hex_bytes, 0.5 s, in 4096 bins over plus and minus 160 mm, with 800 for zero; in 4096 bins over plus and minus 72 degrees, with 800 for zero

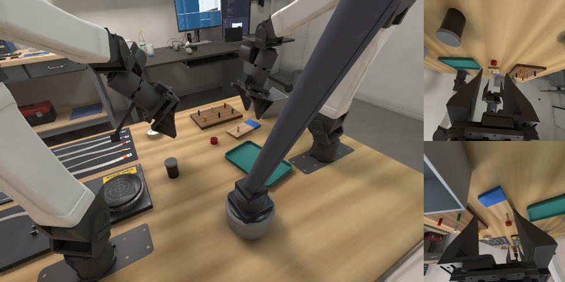R 126 326 613, -40 90 -16, 37 0 -93, 73. L -137 293 464, 61 76 25, -35 -2 94, 46. Camera 385, -4 59 81, 100 6 0

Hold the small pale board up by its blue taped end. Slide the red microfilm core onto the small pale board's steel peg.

7FF80080080080080006551289EC827E17EB80362B
